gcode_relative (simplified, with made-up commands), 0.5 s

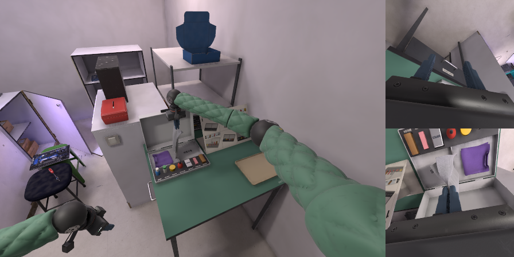R 943 -48 262, 0 -1 -100, -23 97 -1, 3. L 487 305 140, 28 -12 -95, 67 73 11, 60. Base. Head -10 37. Camera 152 -8 852, 78 -14 -61, -17 -98 1

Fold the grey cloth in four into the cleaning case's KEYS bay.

T1 G91 G1 X17.1 Y-72.7 Z-60.3 A-10.6 B-2.4 C0.2 S0.0
T2 G91 G1 X-0.4 Y-0.8 Z0.4
M100 (base) 0.1 0.1 0.1
